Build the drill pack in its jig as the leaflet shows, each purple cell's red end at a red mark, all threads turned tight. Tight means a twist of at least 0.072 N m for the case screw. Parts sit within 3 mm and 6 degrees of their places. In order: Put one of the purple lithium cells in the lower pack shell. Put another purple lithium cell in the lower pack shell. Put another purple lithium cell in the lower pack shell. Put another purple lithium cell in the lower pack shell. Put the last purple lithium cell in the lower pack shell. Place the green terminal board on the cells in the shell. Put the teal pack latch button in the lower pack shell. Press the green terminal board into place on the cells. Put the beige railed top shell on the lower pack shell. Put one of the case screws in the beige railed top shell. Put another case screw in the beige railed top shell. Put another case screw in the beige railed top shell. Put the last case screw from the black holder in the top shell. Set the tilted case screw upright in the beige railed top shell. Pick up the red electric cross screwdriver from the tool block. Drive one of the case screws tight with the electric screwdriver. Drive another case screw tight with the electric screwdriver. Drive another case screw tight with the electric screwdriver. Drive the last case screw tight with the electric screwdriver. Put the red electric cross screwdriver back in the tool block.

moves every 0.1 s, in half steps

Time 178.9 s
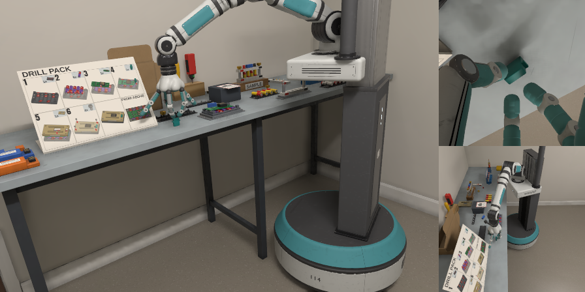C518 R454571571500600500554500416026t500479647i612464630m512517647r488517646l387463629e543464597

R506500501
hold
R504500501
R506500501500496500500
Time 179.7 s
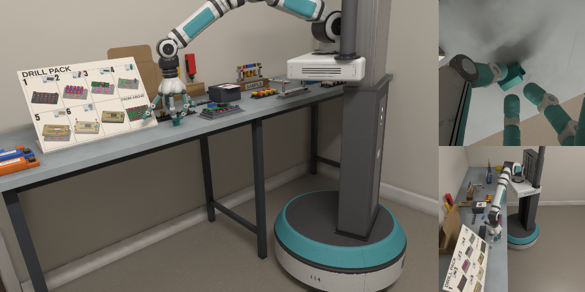C518 R455574571500600500559500419026t500479647i612464630m512517647r488517646l387463629e543464597

R502506500
hold
R504498501
Rt500501500m499499500
Rt500504500m497496500r502497500
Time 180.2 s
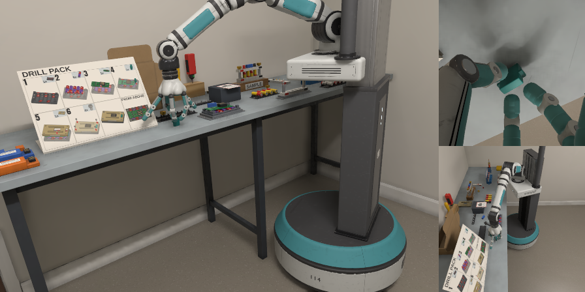C518 R455575571500600500559500419025t500480647i612464630m512517647r488517646l387463629e543465597

Rt500505500r503496500
Rt500505500m496495500
Rt500505500m496495500r503496500
Rt500505500m496495500r503496500
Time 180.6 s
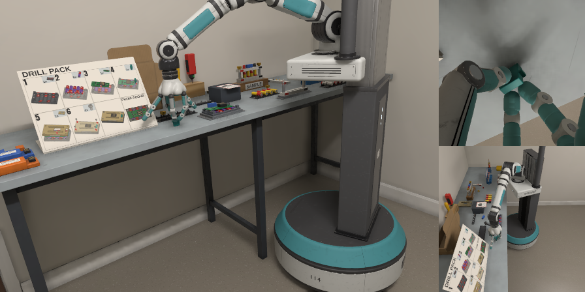C518 R455575571500600500559500419013t500486647i612464630m508511647r491512647l387463629e543465597

Rt500505500m496495499r503496500
Rt500505500m496494499r503496500
Rt500502499m498497498r501499499
Rt500507496i500501500m496494496r503495497l502500501
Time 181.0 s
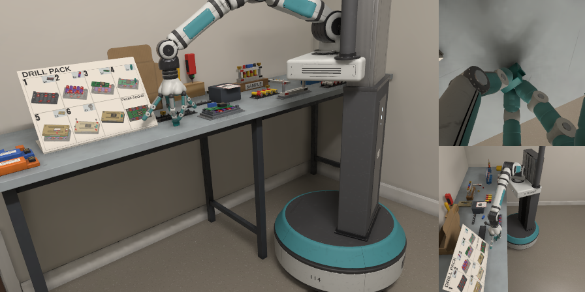C518 R455574571500600500559500419009t500487648i612464630m507509648r492511647l387464629e543465597

Rt500511492i497501503m493491492r506492493l505501504
Rt500514491i494502506m492489492r507490493l506502505
Ri493502506l506502505
Ri493502505r507491494l506502505
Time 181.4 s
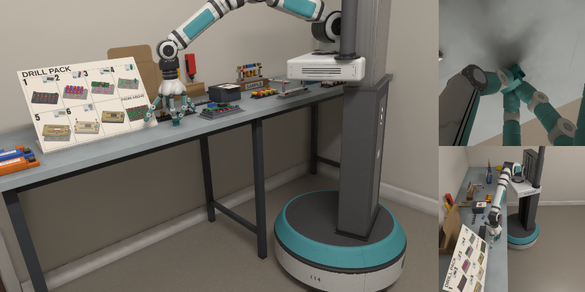C518 R455575571500600500559500419006t500489646i605466636m506509647r493509646l393465634e542465597

Ri494502505l506502505
Rm493489493l506502504
Ri495502503l506502504
Ri497501502l506502504
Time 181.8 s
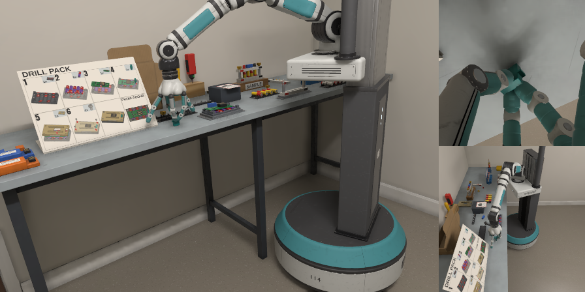C518 R455575571500600500559500419006t500489646i599468641m506509647r493510646l400468639e543465597

R502486500l507502504
R502470500i497501502l507502504
R516450510497506507500
R538436524494518515500i498501501l505502502
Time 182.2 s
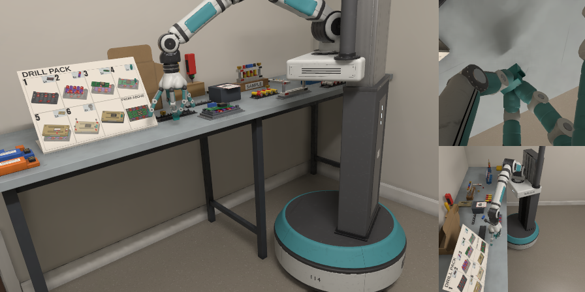C518 R457567573497600499556501417006t500489646i596469642m506509647r493510646l407470643e545460598

R552430534491528522500
R554438534489532530500
R554446534485536535500i498500501l501500501
R561448539481544535500
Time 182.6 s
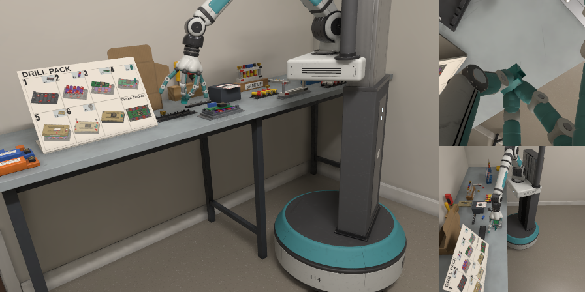C518 R468554580472596492531501405006t500489646i595469643m506509647r493510646l410471645e564437605

R572454545478552528500
R582472554478556514500
R587490559478560502500
R588498559479562495500
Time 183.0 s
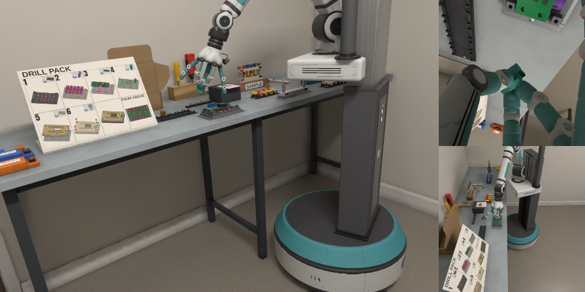C518 R485549593460591492487486402006t500489646i594469643m506509647r493510646l411471645e583424612

R586506557480562489500
R579524552484560474500
R568540548488556463500
R555548540493548459500
